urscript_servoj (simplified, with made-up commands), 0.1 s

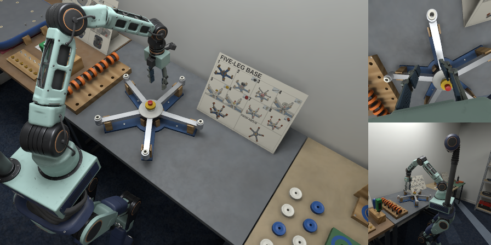R joints -14 43 -35 89 28 58 -18, 568 -90 149, -1 1 -100, -19 -98 -1, 61. Torso joints 332. Base. Camera -228 -565 1091, 55 23 -80, 43 -90 4
servoj([-0.2398, 0.7456, -0.6075, 1.5475, 0.4823, 1.0163, -0.3164])
rq_move(143)
set_torso([0.332])
set_base([0.000, 0.000, 0.0000])

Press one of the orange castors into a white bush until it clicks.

servoj([-0.3625, 0.7861, -0.6514, 1.4911, 0.5284, 1.0588, 0.0452])
set_base([0.000, 0.000, 0.0001])
